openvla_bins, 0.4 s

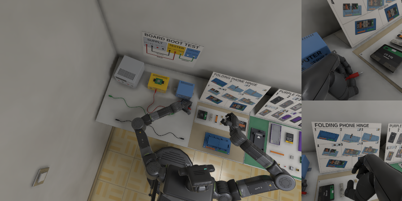R 517 122 1209, -35 -12 93, 72 -67 19, 9, tips 18 30 106, 18 64 108, 6 43 74, -10 40 66, -21 39 60. L 323 68 1453, 34 47 81, -58 79 -21, 4, tips 18 -33 106, 19 -60 108, 6 -44 74, -10 -40 66, -21 -39 59. Base. Camera 1416, 0 -26 -97

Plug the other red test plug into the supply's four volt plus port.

128 128 128 128 128 128 25 128 128 128 128 128 128 128 128 128 128 128 128 128 128 128 128 128 128 128 128 128 1 128 126 127 129 132 127 128 128 128 128 128 128 128 128 128 128 128 128
